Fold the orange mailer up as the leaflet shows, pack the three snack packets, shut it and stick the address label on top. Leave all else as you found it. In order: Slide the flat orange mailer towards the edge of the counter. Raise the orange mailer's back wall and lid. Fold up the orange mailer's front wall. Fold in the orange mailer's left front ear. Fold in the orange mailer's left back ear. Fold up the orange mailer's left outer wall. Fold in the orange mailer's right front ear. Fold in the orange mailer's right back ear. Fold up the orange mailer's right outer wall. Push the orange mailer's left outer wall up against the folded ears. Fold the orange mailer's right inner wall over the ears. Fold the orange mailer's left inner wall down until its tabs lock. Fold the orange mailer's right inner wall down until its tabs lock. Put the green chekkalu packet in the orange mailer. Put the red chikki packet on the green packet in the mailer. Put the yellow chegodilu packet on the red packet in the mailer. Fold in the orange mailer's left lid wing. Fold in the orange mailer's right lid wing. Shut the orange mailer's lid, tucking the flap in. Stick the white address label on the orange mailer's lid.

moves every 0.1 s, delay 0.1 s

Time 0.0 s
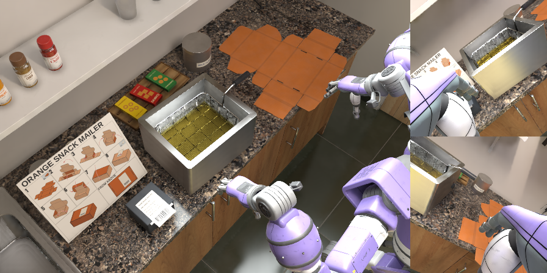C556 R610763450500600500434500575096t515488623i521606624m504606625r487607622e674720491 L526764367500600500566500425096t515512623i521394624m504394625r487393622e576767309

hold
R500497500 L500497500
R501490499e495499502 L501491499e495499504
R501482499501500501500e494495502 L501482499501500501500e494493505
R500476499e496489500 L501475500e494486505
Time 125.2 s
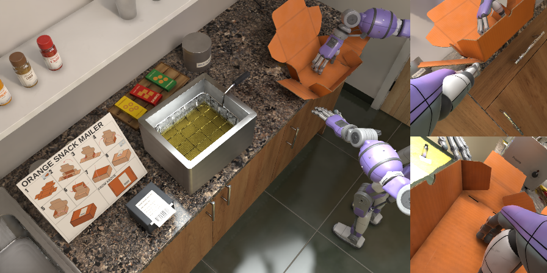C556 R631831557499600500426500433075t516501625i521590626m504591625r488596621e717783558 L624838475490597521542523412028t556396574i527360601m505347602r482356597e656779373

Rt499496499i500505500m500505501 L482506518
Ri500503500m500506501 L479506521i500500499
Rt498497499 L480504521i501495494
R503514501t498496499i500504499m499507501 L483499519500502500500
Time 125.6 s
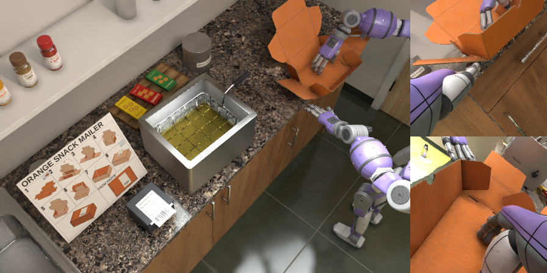C556 R630831557499600500426499433077t516500624i521594626m504591625r488596621e717784558 L617841482490597521542524412027t556396574i526362604m505347602r482356597e651784379

Rm499508501 L487493517499504500500
Ri500501500m499509502 L493485516498506499500i500497496
Rt498496500i500498501m499510502 L499479514497509499500
Rm499511502 L501478514495512499500i499500500
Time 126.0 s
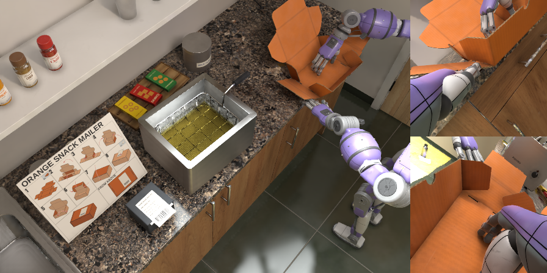C556 R630831556499600500426499433080t516499624i521597625m504591624r488596621e717784558 L613837489492598520536521409028t556396574i527359601m505347602r482356597e642784385

Rt497496500i500498500 L501481514495514498500i500497497
Rm499512501 L502485516495515498500i501497496
R503514502m499513501 L503488516494515498500i502496495
Rt497495499m499514501 L504492518495515499500i502496495
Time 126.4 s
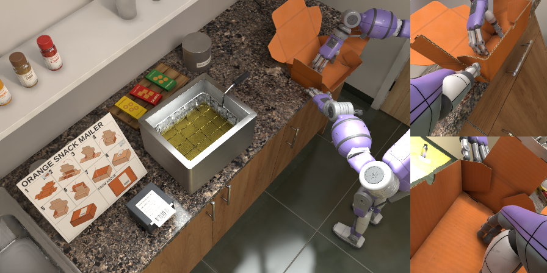C556 R630831556499600500426499433078t516500625i521595625m504591625r488596621e717784558 L614830494497599512517513402028t556396574i525360601m504347602r482356597e630777390

R503514502500499499500m499515501 L504495518496514499500i503496494
L503498513497508499500i504495493
Rt497494499m499516501 L502499508499503500500i506494492
Rt497495499m499516501 Li506493490
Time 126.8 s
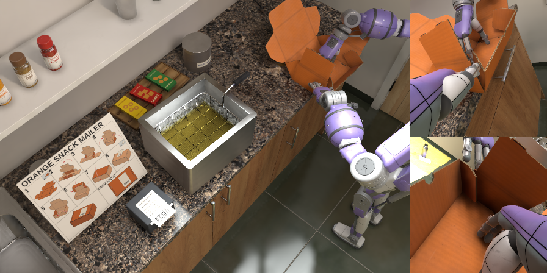C556 R630831557498600500426499432080t515499624i521595625m504593625r488596621e718784558 L616828498500600507502507400027t555396574i522362603m504347602r482356597e625778398

Rt497496499 L501500503500501500500i507493489
Rm499514500 L501500503i508492488
Li508493488
Rt498498500 Li508494490
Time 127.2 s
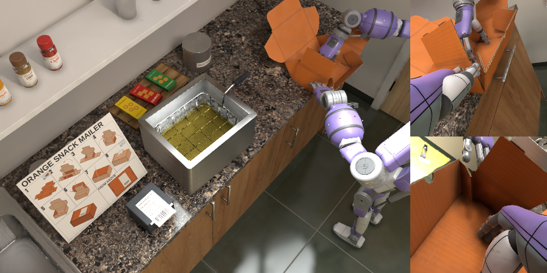C556 R631831557498600500426498432084t514496624i521595625m504597625r488596621e718784558 L616828499500600507502507400028t555396574i523359598m504347602r482356597e625778398

Rt498499500 Li509493489
Rm499510500 L501501502500500500500i510494492
Rt500506501i500497501m500501501 L500502495503494501500
Rt501516502i500492501m500495501 L497504487505487501500
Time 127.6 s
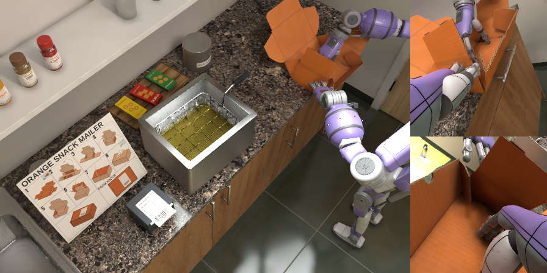C556 R630831557498600500426499432086t514496624i521595625m504600625r488596621e718784558 L615828499500600508504508400031t555396574i527354591m504347602r482356597e625778398

Rt501525501i500488501m500491501 L494510481505484501500i506498497
Rt501531499i500485500m500489500 L492515479505484501500i503499499
Rt501533499i500484500m500488500 L496516477504487501500i503500501
Rt501528499i500488500 L502513476502491501500i501501503
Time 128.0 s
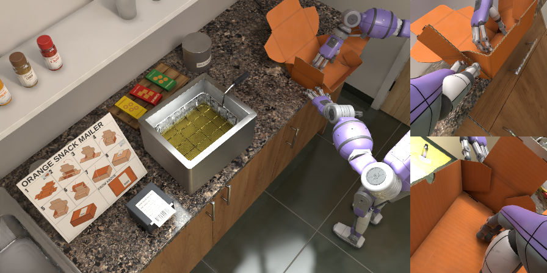C556 R631831557499600501426499432073t515503625i521589626m504593625r488596621e717784558 L613832490496599516527516405032t555396574i534351587m504347602r482356597e631777389

Rt501515500i500495501m500498500 L511505475i496502504
Rt501507500i500498500m500501500 L519498474i493502504
Rt501502500i500501500m500503500 L522495474i493502505
Rt501499500i500503500m500504500 L521496475i496502504
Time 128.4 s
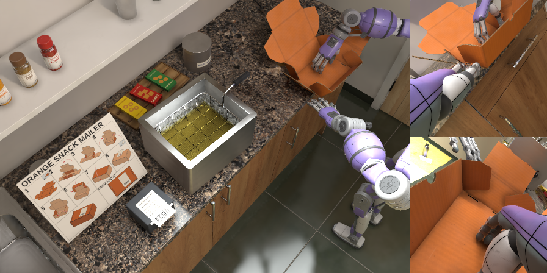C556 R631831557499600501426500432065t515508625i521587626m504590625r488596621e717783558 L621833478495598517531518407032t555396574i528353592m504347602r482356597e639769376

Rt501497500i500504500 L513498485i498504505
Rt500496500i500506500m500502500
Rt501495500m500502500 L499500501
Rt501494500i500507500
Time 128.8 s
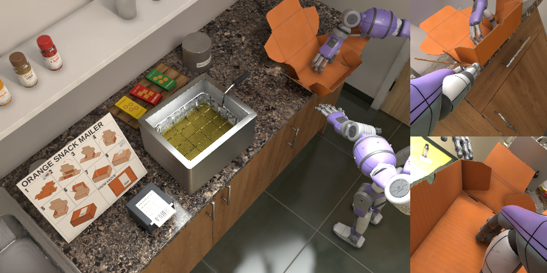C556 R630831557499600501427500432067t515507625i521586626m504593625r488596621e717783558 L624832474495598517531517407030t555396574i527357597m504347602r482356597e641766373

R503511500t500494500 L500499501
R504492500 L503495501499501500500
R504470501t501493499i500508499 L505490502498502500500
R505450500t500495499i500504499m500501500 L507486502498503499500
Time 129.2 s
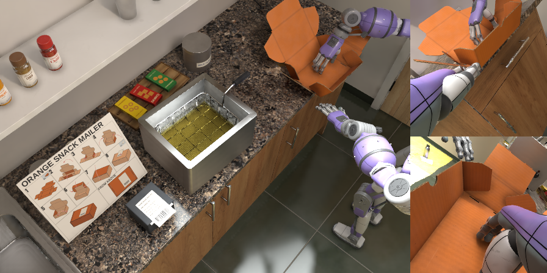C556 R631828557500600500427500432075t515503625i521592626m504594625r488596621e718784558 L625831474495599516530517406030t555396574i527357597m504347602r482356597e641765372

R511449498 L508487500498504498500
R515453498499502500500t500498500 L506489500499504499500
R517458501499506499500 L505489502499504499500
R520470506499512499500 L505489504499504498500
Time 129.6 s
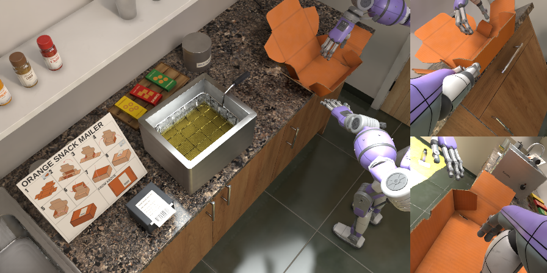C556 R636806557499600500425500434081t515499624i521595625m504595625r488596621e721778564 L628825475497599514525515404030t555396574i527357597m504347602r482356597e637759373

R523482512500517500500 L504490506499503498500
R526489515500521500500 L503491508499503498500
R526490515499522500500 L502491508
R526491515499522499500e534497507 L501491509499502499500
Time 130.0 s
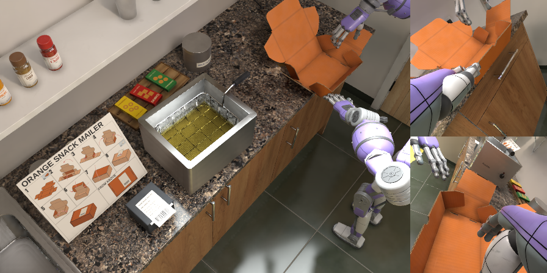C556 R646798562499600501410500456081t515499624i521595625m504595625r488596621e733777568 L629820478500599513521513403030t555396574i527357597m504347602r482356597e632755375

R526491516499523499500 L500492512
R526492517499522500500 L500492513499501499500
R527493519500521501500t500503500i500497500m500497500r500497500 L500493513
R529498525500518502500t500506500m500498500r500496500 L500492514499500499500
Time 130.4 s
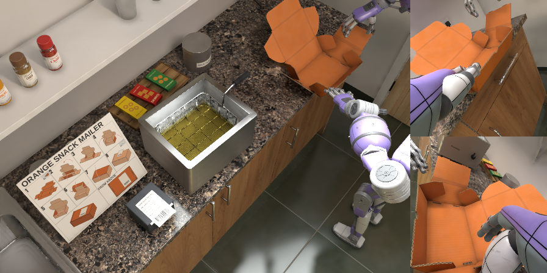C556 R659793570499600500400499492080t515499624i521594625m504594625r488595621e751775571 L629816483501599511519511403030t555396574i527357597m504347602r482356597e629761380

R530503532500514504500t501519501i500490501m500494500r500496500 L500492514
R532507539500512506500t500504500i500497500m500498500 L500492514499499499500
R532509541501510507500t500497500i500501500 L501492514498499499500
R532509540501510507500 L501492514498499500500
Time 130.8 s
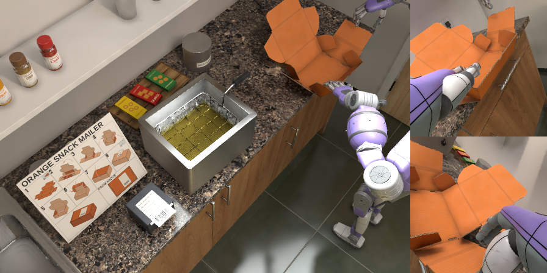C556 R671795584492600501401492510064t515510625i521588626m504590625r488591621e765774570 L630813488502599510521509403030t555396574i527357597m504347602r482356597e629767384

R529509538499510508500t500495500m500501500r500501500 L501493514499499501500
R521509529496512508500t500492500i500507500m500506500r500506500 L501493514499498501500
R513509518492514508500t500487499i500512500m500512500r500510500 L500493515499498500500
R506509509489515509500t500486498m500514500r500511500 L500493515499498500500
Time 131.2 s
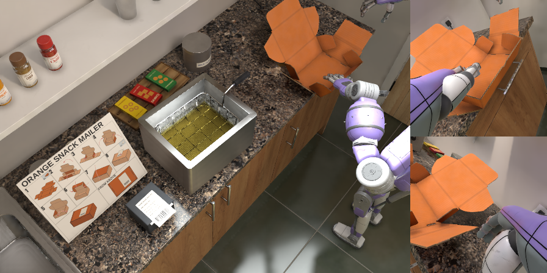C556 R681798598480598500406481527080t515499625i521595626m504594625r488595622e780770566 L630809494501600508523507403030t555396574i527357597m504347602r482356597e627775392

R503509504488516509500i500507498 L501494515499498500500
R502509502487517509500r500506500 L502494515500497501500
R501508502487516509500 L502495515500497501500
R501508502487516509500 L502496515500497501500
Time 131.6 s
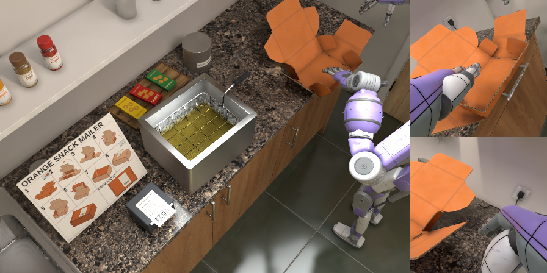C556 R682802599463592487420476555096t515488623i521601626m504606625r488607622e785774560 L630806502500600507527507404030t555396574i527357597m504347602r482356597e626783404

R501508502487516509500 L502496515501497501500
R501508501487516509500e501521483 L502496515501496501500
R501509501487516510500 L503497515501496501500
R501509501487516510500 L503497516502495502500
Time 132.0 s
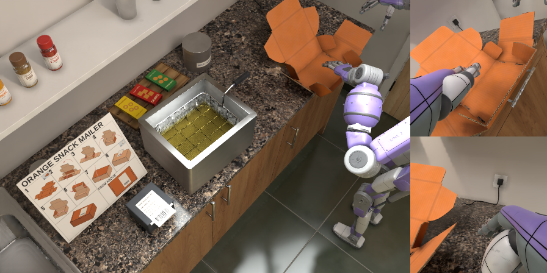C556 R681805600447582480439479577096t515488623i520601626m504606625r488607622e786783553 L631804508498600508532508406030t555396574i527357597m504347602r482356597e626788413

R501508501487516509500 L503497516502495502500
R501509501487516509500 L502498516502496501500
R501509501487516509500 L502498515501496501500
R500509500487516509500 L502497515501497501500
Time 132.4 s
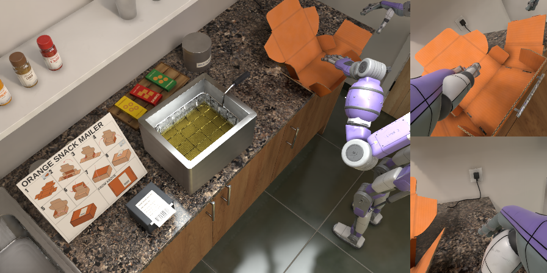C556 R681808600431570480462489592096t515488623i520601626m504606625r488607622e784792544 L632803515496599511538511408030t555396574i527357597m504347602r482356597e627792422

R500509500487515509500 L502497515501497501500
R501509500488515509500 L501497515502497501500
R501508500488515509500 L502497514501497501500
R500505500492510505500 L501498509501498500500
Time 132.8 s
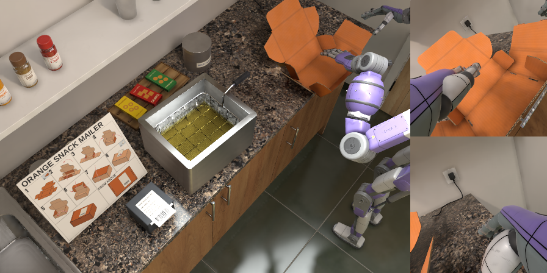C556 R681810600420558484482502598096t515488623i520601626m504606625r488607622e780799536 L633802521494599512542513410030t555396574i527357597m504347602r482356597e628793428

hold
R500500500500500500500
hold
hold
hold
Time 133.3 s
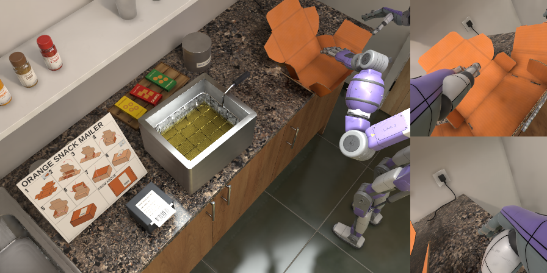C556 R681811601417554486488506599096t515488623i520601626m504606625r488607622e777802532 L633802522494599513543514411030t555396574i527357597m504347602r482356597e628794431

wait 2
Lt501500501i500500501
Lt514511507i499506507m500504504r500501501
Lt522538524i497519518m500515513r501507508
Lt508568541i496528522m499529519r503520517
Lt471587542i496526517m499532516r504527519
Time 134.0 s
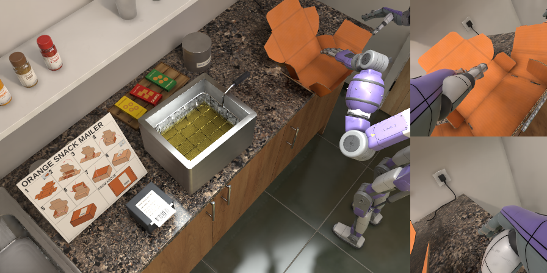C556 R681811601417554486488506599096t515488623i520601626m504606625r488607622e777802532 L633802522494599513543514411036t569409583i525364605m505353607r482358599e628794431

Lt441580525i497520510m500531510r504528515
Lt450548508r502519508
Lt472524498
hold
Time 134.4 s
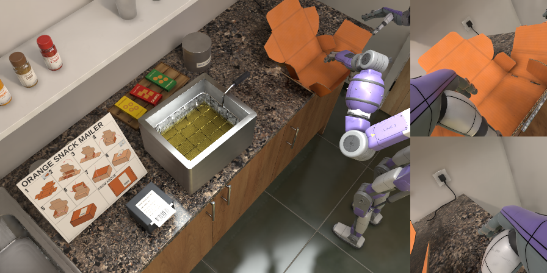C556 R681811601417554486488506599096t515488623i520601626m504606625r488607622e777802532 L633802522494599513543514411096t525504625i521393623m504391625r487390620e628794431

Lt496504499i500501501
hold
hold
hold
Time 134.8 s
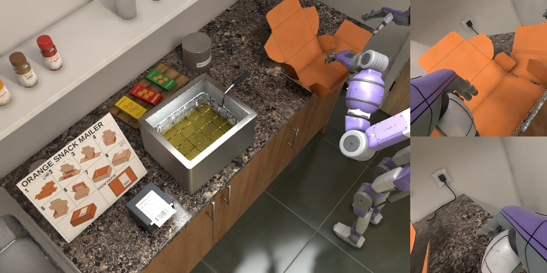C556 R681811601417554486488506599096t515488623i520601626m504606625r488607622e777802532 L633802522494599513543514411096t516512623i521394624m504394625r487393621e628794431

hold
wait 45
R490506510498495503500 L498519501501500501500
R481511520497490507500 L496538502502500501500
R478512526496488509500 L493545505502500501500
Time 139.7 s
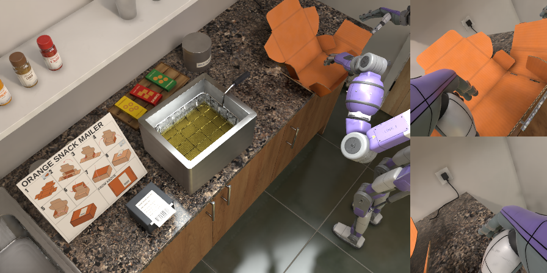C556 R678813603417552481482508598096t515488623i520601626m504606625r488607622e777801535 L632807523494599514543515411096t515512623i521394624m504394625r487393621e629795429

R479511527496488508500 L491542507
R479511526496489508500 L492540507
R477510520496490507500 L494538505
R476505502497494504500 L499530500
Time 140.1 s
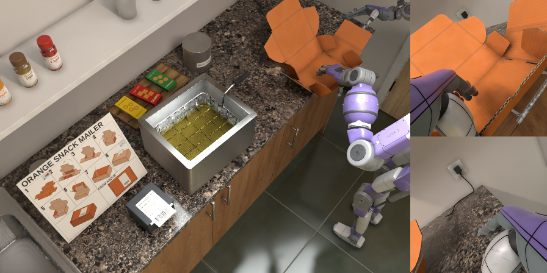C556 R667818614416538461462511592096t515488623i520601626m504606625r488607622e763796551 L629827526493599515542516411096t515512623i521395624m504394625r487393621e635799423

R475500486498497500500 L503524496
R477499479498499498500 L504518496500499500500
R480498481498500498500 L502513498499499499500t500494502i500502501m500503500r500504500
R485498487496498498500 L500507501496500498500i500505501m500506500r500506500
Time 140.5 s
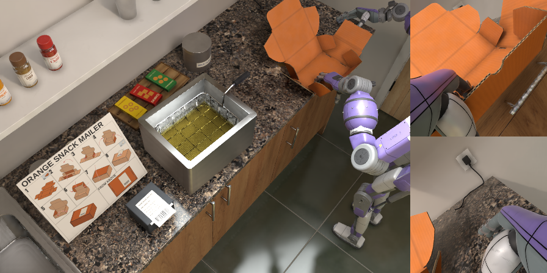C556 R659817607418537458460514590096t515488623i520601626m504606625r488607622e759797551 L630834525492599515543517411096t515512623i521395624m504393624r487394621e638801421

R488498493494496498500 L499504503493500497500t500495501m500507501
R489498496493495498500 L499503504491500496500t500497501i500503501m500504502
R489497495493494498500 L498502503490500495500t500491501i500506502m500505502r500504500
R490497495493494498500 L498503503490500495500t500485502i500508502m501506502
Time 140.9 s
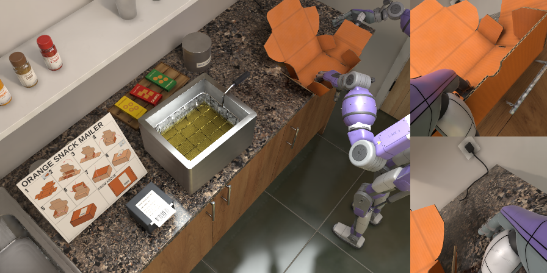C556 R654816603421536449455523586096t515488623i520601626m504606625r488607622e756796553 L629833526495599509544511411093t515506625i521399625m503397624r487399621e637800425

R490497495493494498500 L498504504490500495500t500486502i500508502r500504500
R489497495494494498500 L498504504490501494500t500490501i500507501m500505502r500503500e491493518
R489497495494494498500 L498505504490501494500t500500499i500503500m500502501
R488496495494494498500 L498505504489500495500t500505499i500500499m500500501
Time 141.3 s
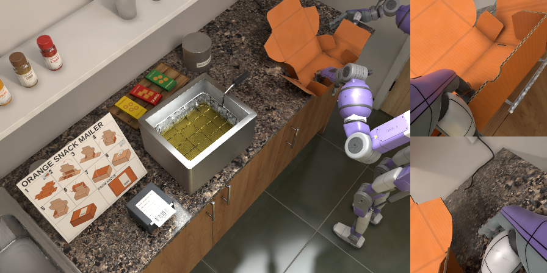C556 R650815600427532439448532579096t515488623i520601626m504606625r488607622e750794556 L628831528500600500543500410071t515490627i521406627m504403625r487404621e634798431

R488498494494494498500 L499506503489500495500t500505499i500500499m500499501r500502500
R489498495494494498500 L498507503489500495500t500501499i500500499m501500500r500503500
R489498495494494498500 L498507504489500495500t500497500i500501500
R487498494494494498500 L498508504489501495500t500494499i500502500m501501500r500503500
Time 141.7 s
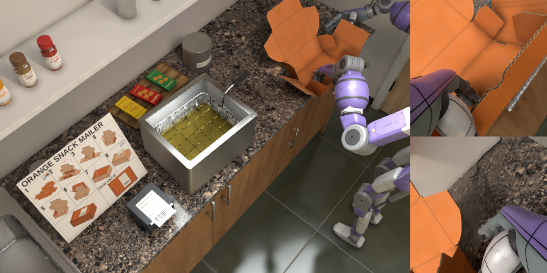C556 R645814597434528430442541571096t515488623i520601626m504606625r488607622e744791559 L627830529505599490544489411072t516495625i520409626m504407625r487407621e632796438

R487497494494493498500 L498508504489501495500t500493499i501503500m500502500r500504500
R487497494495493498500 L498509503489500495500t500492500i501503500m500503501r500504500
R489498494496495498500 L499509502489500495500t500490499i501506499m500506500r500507500
R493499496497497499500t501501500 Lt500488498i501507499m500507500r500508500
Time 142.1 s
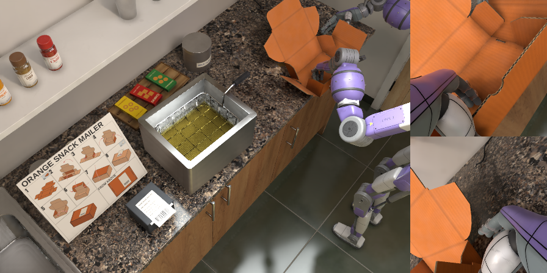C556 R641813594442524422437548561096t515487623i520601626m504606625r488607622e736788561 L626829532510598481543479412058t516487625i520416626m504411625r487411621e630794446

Lt500488498i501507499m500507500r500507500
Li501507500
Lt500496500i500504501m500501501
Rt501500500 Lt500500501i500500501m500499501
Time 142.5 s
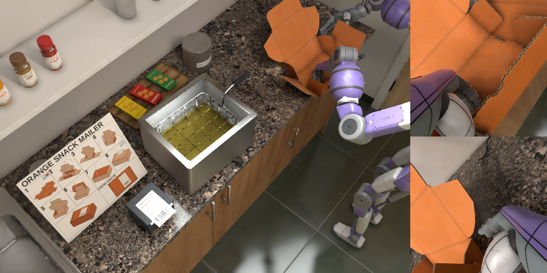C556 R640812593444522420436549559096t515488623i520601626m504606625r488607622e733787561 L627829532511597479542476413046t516480623i521420624m504418624r487419621e630794448

Lt499503501i500499501m500498501
R499500502 Lt499504501i500498501
R498500502t501501500 Lt500503500i500497500m500497500
Lt500502500
Lt500502500i500496500
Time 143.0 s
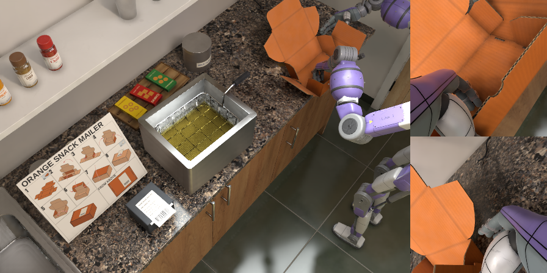C556 R640812593444522420436549559096t515488623i520601626m504606625r488607622e733786562 L627829532511597479542476413053t515487624i521420625m504418624r487419621e630794448

Lm500496501
hold
Rt501502500 Lt500498500i500497501m500497501
Rt501503501 Lt500494500i500499501m500498501
Rt501503501 Lt500493500
Rt500503501 Lt500492500i500503501m500502501r500502500
Lt500495500i500502501m500501501r500504500
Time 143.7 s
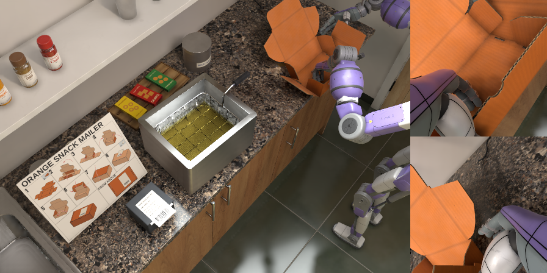C556 R639812593444522420436549559096t516491623i520601626m504606625r488607622e733786562 L627829532511597478542476413052t516486624i520420625m504418624r487419621e630793448

Rt500501500 Lt500498500i500501501
Lt499499500
Lt499500500i501500500
Li501499500m500499500
hold
Lt500499500
hold
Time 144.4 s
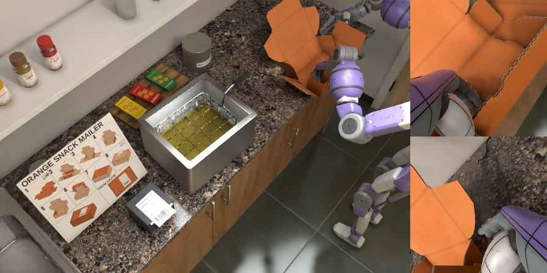C556 R639812593444522420436549559096t516492623i520601626m504606625r488607622e733786562 L626829532511597478542476413051t515486624i521420625m504419625r487423621e630793448

hold
Lt500499500
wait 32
Rt499500500
hold
R498502500
R492507498499499500500
R486510496498498500500t501500500
R484508492499498500500
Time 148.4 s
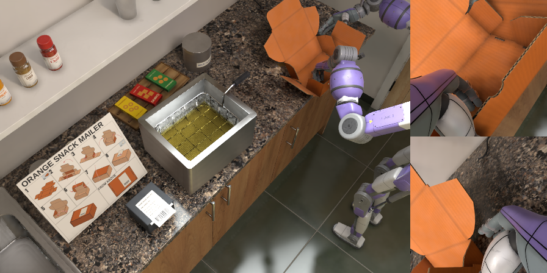C556 R638814592445522420435550558096t515492623i521602625m504606625r488607622e731786561 L626829532511597478542476413052t516487624i521420625m504419625r487423621e630793448

R485505489499497500500
R487502486499496500500
R491500486499496500500
R498497485498497501500t500501500i501504499
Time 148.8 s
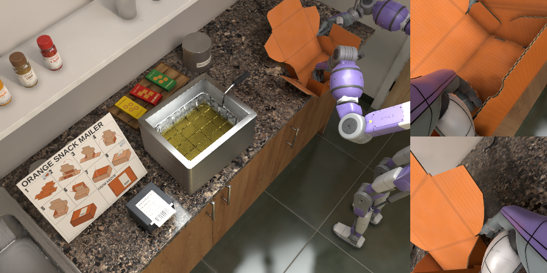C556 R632815587449520416432551553096t516492623i520602625m504606625r488607622e725785560 L626829532511597478542476413052t516487624i521421625m504419625r487423621e630793448

R504495486498497501500
R508494486498497501500i501504499
R508494487497498501500
R506496490498500501500
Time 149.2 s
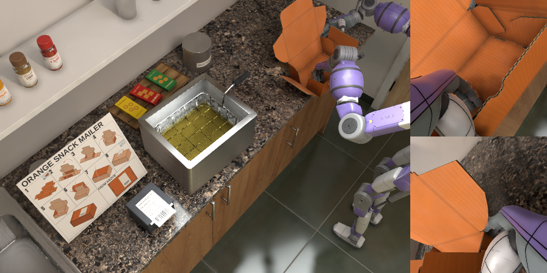C556 R635813581452517414429551549096t515493623i521606624m504606625r488607622e728788559 L626829532511597478542476413052t516487624i521421625m504419625r487423621e630793448

R503498493499501501500
R502499494499502501500
R502499494i500499500r500498501
R502500494500502500500r500497501
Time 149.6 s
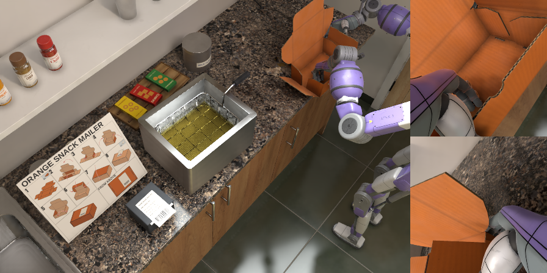C556 R637811578450514414430551550096t516493623i521606624m504607625r488610621e734792557 L626829532511597478542476413052t516487624i521421625m504419625r487423621e630793448

R500501493500503502500r500496501
R498502491500505504500t501500500r500495501
R497504489501507507500r500495501
R496505488503507509500r500494502
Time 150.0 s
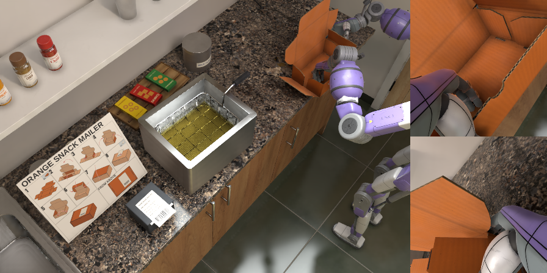C556 R636811576445513417431548554096t516493623i521606624m504607625r488609621e737794554 L626829532511597478542476413052t516487624i521421625m504420625r487423621e630793448

R496506487504506510500
R497507487505505510500t498500500r499494502
R498509489505504510500t497501500
R498511491505503510500t495501500
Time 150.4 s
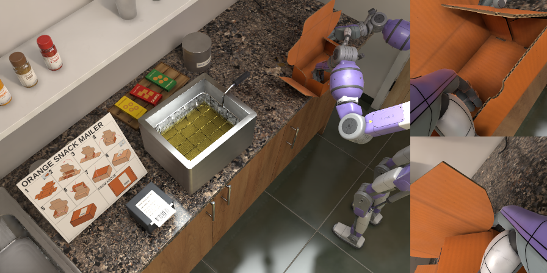C556 R635813572437509423429534562096t519492623i521606624m504607625r488606622e741801546 L627829532511597478542476413052t516487624i521421625m504420625r487423621e630793448

R499512493506502511500
R501513494506501511500t494500500i499500500
R501513494505500509500t493499500i499499500
R501511495504500505500t491499499r500499500
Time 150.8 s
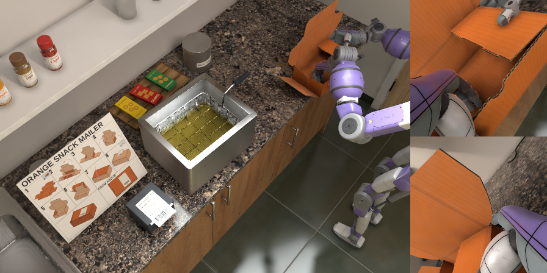C556 R635816570433505426427517566096t521495624i522608623m504607625r487604622e739805539 L627829532511597478542476413052t516487624i521421625m504420625r487423621e630793448

R501509496502500501500t488499499i499496501r500501500
Rt485499499i499493502
Rt484498499i499492502r500502500
R500508496t483499499i498491503
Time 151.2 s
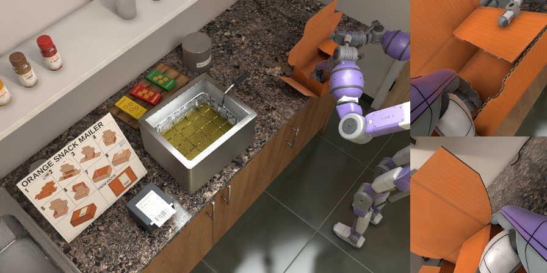C556 R635816570433505426427514567095t524496624i522605623m504607625r487605622e739805538 L627829532511597478542476413052t516487624i521421625m504420625r487423621e630793448

Rt481499499i498491503r500501499
Rt480500498i498490503r500501499
Rt479501498i499488503
Rt479502498i499487503
